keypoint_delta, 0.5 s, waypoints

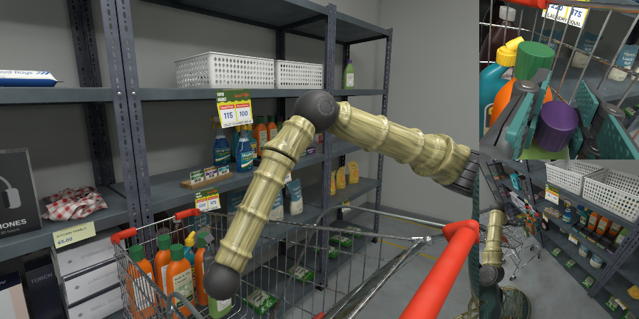R -91 452 779, -15 22 96, 99 0 15, 28. Base. Camera 709, -1 21 98, 100 4 0

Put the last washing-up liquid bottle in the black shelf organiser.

R500318499528501505472502497 B500500500
